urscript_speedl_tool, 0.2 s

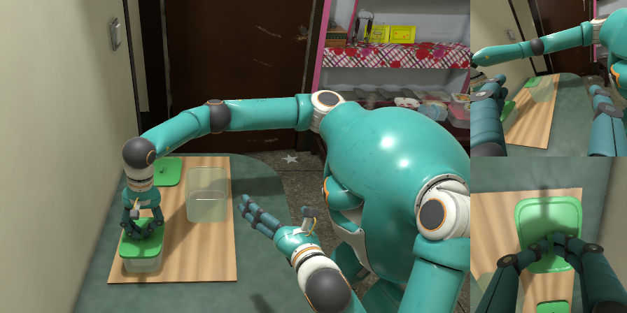R -213 683 716, -6 100 0, -100 -6 -4, 4, tips 0 -8 144, 12 14 146, -12 14 146. L 102 525 627, -27 7 96, 92 30 23, 126, tips 0 75 145, 12 -74 147, -12 -74 147. Base. Camera 1578, 2 53 85, 100 -3 0

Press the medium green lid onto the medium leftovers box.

speedl(in_tool([-0.001, 0.004, -0.074, 0.00, 0.00, 0.00]), a=5) # right
rq_move(255) # right
set_thumb([0.000, 0.000, 0.000]) # right
set_index([0.000, 0.000, 0.000]) # right
set_middle([0.000, 0.000, 0.000]) # right
speedl(in_tool([0.000, 0.000, 0.000, 0.00, 0.00, 0.00]), a=5) # left
rq_move(0) # left
set_thumb([0.000, 0.000, 0.000]) # left
set_index([0.000, 0.000, 0.000]) # left
set_middle([0.000, 0.000, 0.000]) # left
set_base([0.000, 0.000, 0.00])
